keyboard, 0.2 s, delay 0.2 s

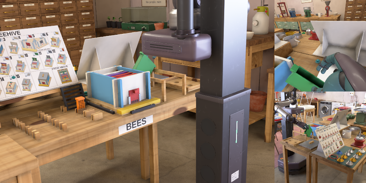R 54 323 1780, -52 75 -42, -71 -10 70, 40, tips 15 19 124, 24 74 126, 6 74 125, -10 40 66, -21 39 59. Base. Camera 501, -1 28 96, 100 5 0

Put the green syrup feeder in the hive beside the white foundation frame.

> a6 f7 s5 x13 thumb 0 3 0 index 0 -4 0 middle 0 -3 0
